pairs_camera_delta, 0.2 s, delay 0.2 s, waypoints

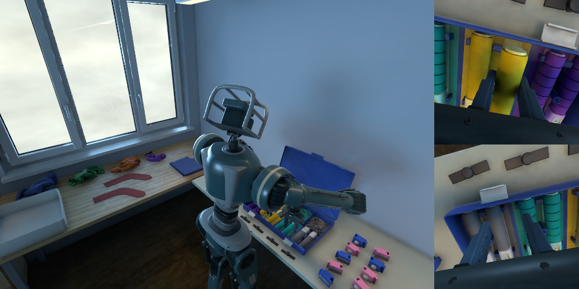R 408 466 1226, 2 89 45, -61 -34 71, 45. L 314 423 1410, 1 90 44, -61 -34 71, 30. Base. Camera 1064, -1 -90 -44

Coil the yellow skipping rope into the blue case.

R: position x=+0 y=+0 z=+0 rotation rx=-0.3 ry=-0.3 rz=-0.1 | L: position x=+0 y=+29 z=+13 rotation rx=+0.1 ry=+0.1 rz=-0.1 grip=-30 | base forward=+0 left=+0 turn_left=+0.0
